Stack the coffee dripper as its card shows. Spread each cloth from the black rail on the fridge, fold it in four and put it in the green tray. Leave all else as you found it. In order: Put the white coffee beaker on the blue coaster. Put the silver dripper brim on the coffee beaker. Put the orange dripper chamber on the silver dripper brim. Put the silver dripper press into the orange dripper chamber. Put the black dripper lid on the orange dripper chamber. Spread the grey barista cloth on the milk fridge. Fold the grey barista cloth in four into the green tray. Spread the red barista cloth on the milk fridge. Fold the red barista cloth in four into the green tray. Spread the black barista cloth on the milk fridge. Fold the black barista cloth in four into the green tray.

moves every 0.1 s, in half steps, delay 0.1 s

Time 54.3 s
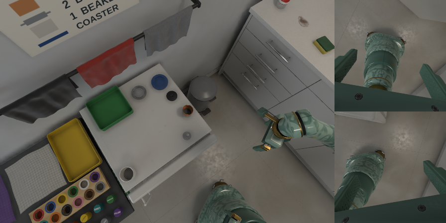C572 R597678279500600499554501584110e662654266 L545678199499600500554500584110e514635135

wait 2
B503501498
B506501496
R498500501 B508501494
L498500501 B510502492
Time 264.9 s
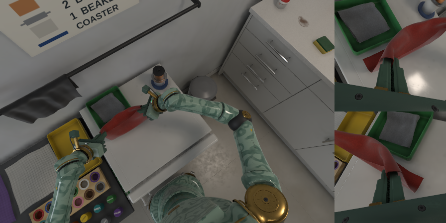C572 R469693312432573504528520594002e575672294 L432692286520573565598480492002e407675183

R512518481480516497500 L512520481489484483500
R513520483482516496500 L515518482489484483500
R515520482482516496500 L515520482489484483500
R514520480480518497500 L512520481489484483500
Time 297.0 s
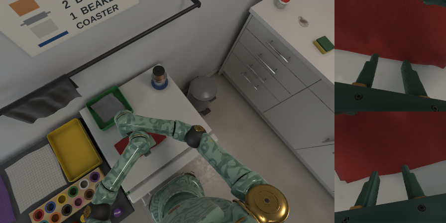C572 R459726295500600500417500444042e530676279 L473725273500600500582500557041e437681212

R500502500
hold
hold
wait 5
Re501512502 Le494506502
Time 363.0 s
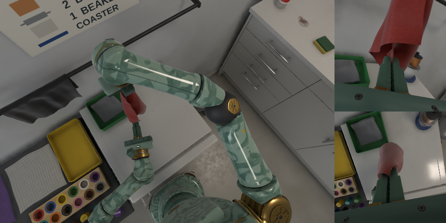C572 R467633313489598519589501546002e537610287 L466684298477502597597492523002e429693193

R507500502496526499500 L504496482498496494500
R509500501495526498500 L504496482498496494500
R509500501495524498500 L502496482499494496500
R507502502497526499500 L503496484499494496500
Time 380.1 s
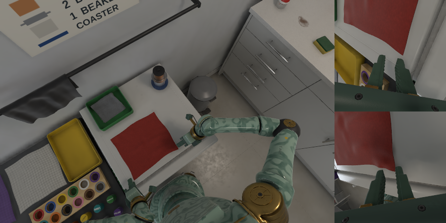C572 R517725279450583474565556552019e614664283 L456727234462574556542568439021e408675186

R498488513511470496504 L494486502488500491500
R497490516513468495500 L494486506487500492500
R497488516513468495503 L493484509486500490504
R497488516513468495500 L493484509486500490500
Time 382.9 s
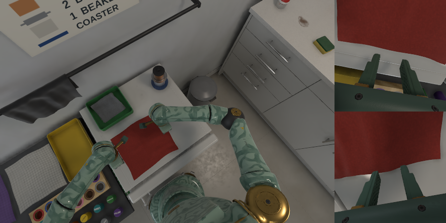C572 R493722301500600500443500582036e565668295 L441722264500600500557500418036e410658200

L500500500
L502498499
hold
R503502497 L501502497
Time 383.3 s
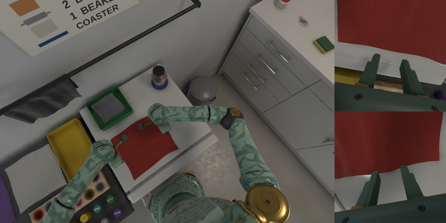C572 R493722301500600500443500582036e565668295 L441722264501600500557500418036e410658200

R508508493 L507510495
R513516489 L515518495
R517524488 L519522493501500502500
R517528488 L519526493
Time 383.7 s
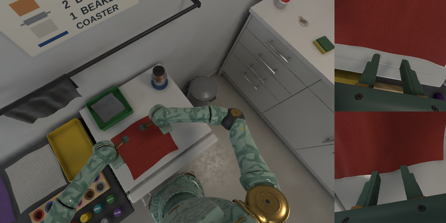C572 R495725299500600500443500582036e568670295 L443725264500600500557500418036e411661200

R514530491 L515530495
R510530492 L511530496
R505526496 L506526498
R501524497 L504524499
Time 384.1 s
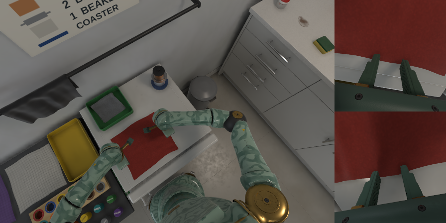C572 R498732298500600500443500582036e570674293 L445732263500600500557500418036e412665200

R499516498 L502518499
R502510499 L500510500
hold
hold
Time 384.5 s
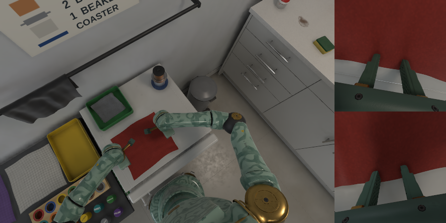C572 R498734298500600501443500582036e570675293 L446735263500600500557501418036e413666200

R500504500500500500490 L499504498500500500490
R502504499500500500490 L499504498500500500490
R502506499
R502506499500500500503 L499504498498500501503
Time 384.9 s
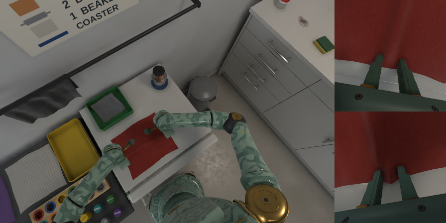C572 R498734298500600501443499582026e570675293 L446735263500600501557501418027e413666200

R502506499500500500494 L500504500498500501494
R502506499498500501490
R502506499500500500490 L499506498
R500506500499500498490
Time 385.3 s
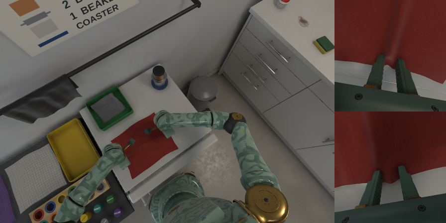C572 R498734298499600500443499582029e570675293 L446735263499600500557500418021e413666200

hold
R502506499500500500500
R502506499500500500503
hold
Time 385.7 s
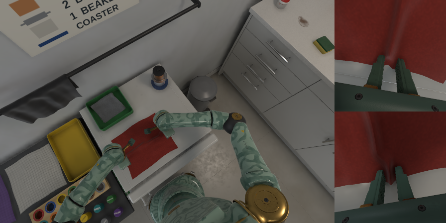C572 R498734298500600501443499582022e570675293 L446735263499600500556501417021e413666200

R502506499500500500490 L499506498500500500490
R502506499500500500490 L499506498500500500490
hold
L497506499500500500503
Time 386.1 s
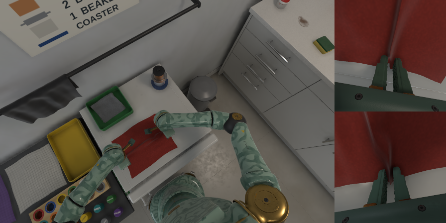C572 R498734298499600501443499582012e570675293 L446735263499600501556501417011e413666200

R500506500499500498494 L497506499500500500495
R500506500499500498494 L499506498498500501493
R502506499500500500495 L499506498498500501494
R502506499
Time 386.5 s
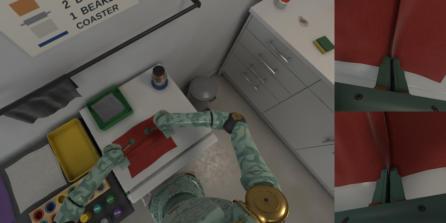C572 R498734298500600500443500582003e570675293 L446735263499600500556501417004e413666200

hold
hold
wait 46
R500488500 L501488497499498498500
R500470500497502499500 L501468496
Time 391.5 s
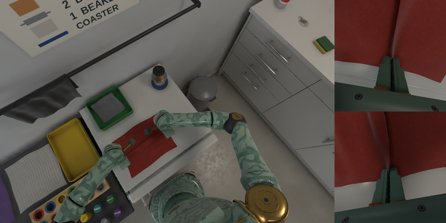C572 R498734298500600500443500582003e570675293 L446734263500600500557500418003e413665200

R500450500 L501448496499500498495
R501438497500500500500 L503438497
R502436495 L503436497
R504438494 L504436492
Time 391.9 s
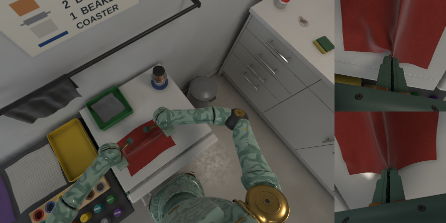C572 R498721297500600500444500583003e570668296 L446721262500600500557500418002e410658200

R511442483 L512442481
R519448470 L521450469
R525452463 L523452464
R526456461 L526454461
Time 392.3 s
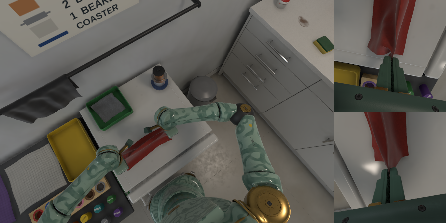C572 R502709292500600500444500583003e574660298 L450709256500600501557500418002e407650198

R527464458 L529464457
R530476455 L532478452
R535490449 L535490449
R536500447e522504496 L535500449
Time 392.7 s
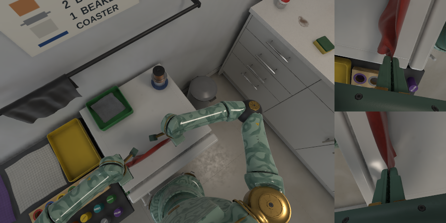C572 R510704280500600500444500583003e579655299 L458704245500600501557500418002e405645196

R530510455497500499500 L530510455496500499500
R521518469495500498500 L521518469494500496500
R501530497489500493500 L502528499488500491500
R481536524483500489500 L484536525483500489500
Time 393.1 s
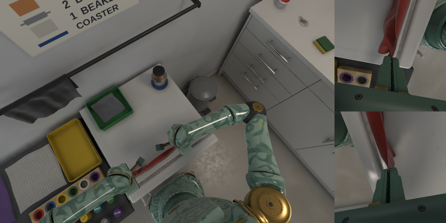C572 R513708276502600496444505583003e581658298 L461708240503600495557494418002e405647196

R472534540483500487500 L473534542483500489500
R471530544483500487500 L470530545485500488500
R473530542481500488500 L471530543484500487500
R472532540481500488500 L473532542483500487500
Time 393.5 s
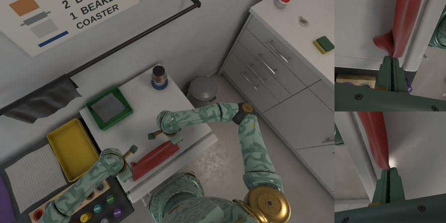C572 R506715285513597481445523580003e572662298 L455715250513597482555477420002e409653200

R474538539483500487500 L472538540481500488500
R476540539483500489500 L474540539483498489500
R475542537483500489500 L473542537483498489500
R476540534483500489500 L475540537486500490500
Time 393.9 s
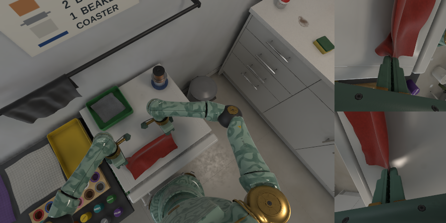C572 R500724294522592468448539576003e558665296 L449724259523592468552460425002e417659208

R479536531486500490500 L480536533488500491500
R482528526491500493500 L482530528489500493500
R488520519494498496500 L486520520492502496500
R492514513497498497500 L491514512496502499500
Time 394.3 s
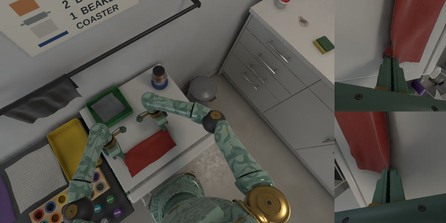C572 R496731300528587459451549572003e545668291 L444731265529587459549450429002e431663217

R496506506499500498500 L496506506498500501500
R498502501
hold
hold
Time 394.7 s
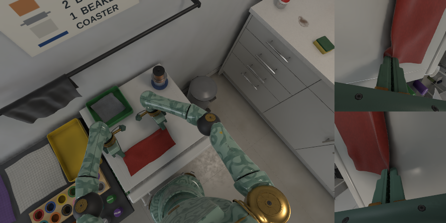C572 R495732301528587459451550571003e542668290 L444732265529586459549450429002e435664219

hold
L499500503503500501500
hold
R500500500 L497500503505500502500
L498500505506500504500
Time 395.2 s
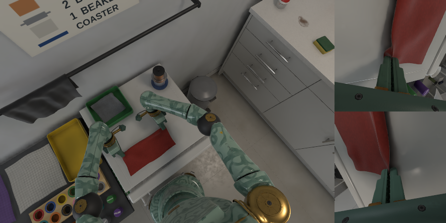C572 R495732301528587459451550571003e542668290 L443732266528587460550451428002e433664218

L498500505506500504500
L497500503505500502500
R500500500 L495500504505500502500
L495500504504500505500
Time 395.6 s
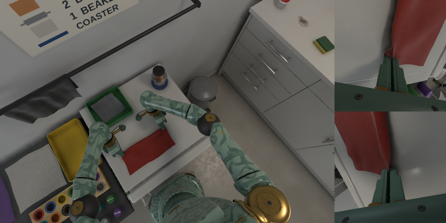C572 R495732301528587459451550571003e542668290 L443732267526590464551456426002e431663217

L498500505503500503500
L499500503505500502500
L500500500
R499500498
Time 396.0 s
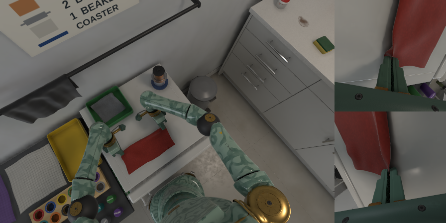C572 R495732301528587459451550571003e542668290 L442732268523591467552459425002e430663217

hold
hold
R500498500500500500510 L500498500500500500511
R498496501500500500511 L499498503500500500512
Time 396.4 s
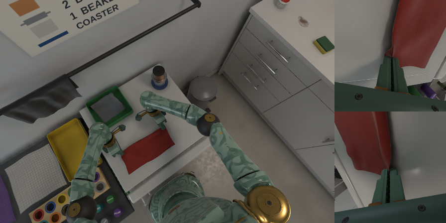C572 R495732301528587459451550571003e541668290 L442732268523591467552459425002e430663217

R497494503 L498496505
R496494508 L496494506
R493492511 L493490509
R493488511 L491486512
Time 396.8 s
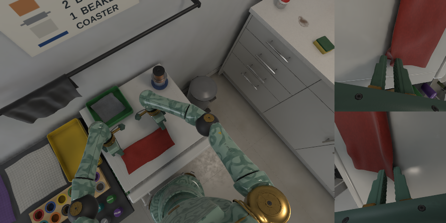C572 R494731303528587459451550571014e539667289 L441731270523591467552459425014e432662218

R495484508505500502500 L495484508504500505500
R496482508511500507505 L497482503510500509505
R496474508517500511500 L496476499517500511500
R495470510520498514506 L496470499519500512503
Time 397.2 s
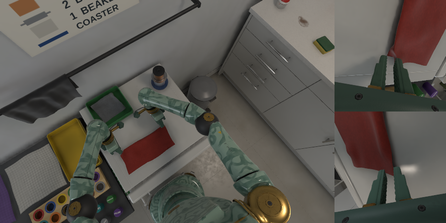C572 R493728305525590464449544574019e544665292 L440728271519594471554466423019e426659215

R495472508518492515500 L502470495517492513500
R493478505516486515500 L509476490517484511503
R492488501514478514500 L517486483513478508500
R492494496509474514505 L522492479511472507500
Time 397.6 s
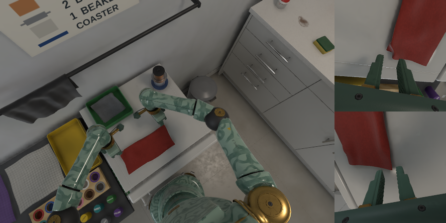C572 R491722306517596478439527574022e551664295 L441722270511598486562482424025e416655208

R490496495509470512500 L525494476510468505500
R490496495509470512503 L527496475508468504505
R490496495509470514500 L525496476508470505500
R492498495511470513500 L525494476510470505503
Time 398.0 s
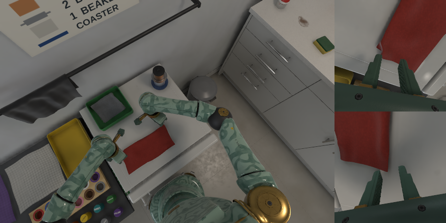C572 R489721305511599488422516560030e554666295 L446721265509600496579491440030e411653202

R492496495510470511500 L525494476510468505500
R490496495509472512505 L523496477508468505500
R489498493506470511500 L525498480508470504500
R488498491505468509500 L529498485507468502504
